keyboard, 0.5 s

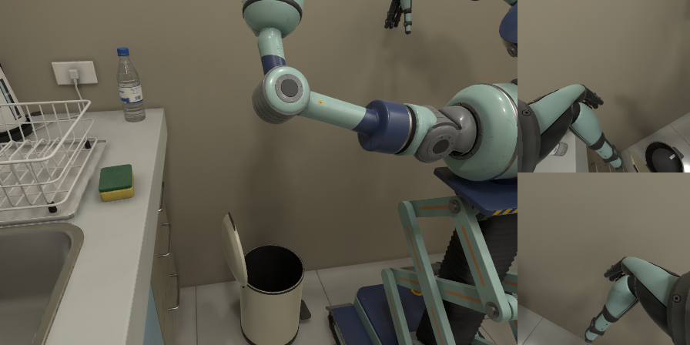R 435 157 1152, 0 100 0, -17 0 98, 96, tips 15 -12 123, 21 106 124, 4 106 125, -13 107 122. L 35 152 936, 0 100 0, 18 0 -98, 96, tips 15 12 123, 21 -106 124, 4 -106 125, -13 -107 122. Camera 1318, 0 51 86, 100 -1 0

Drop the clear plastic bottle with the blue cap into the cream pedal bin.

R> a1 r49 L> a1 r48
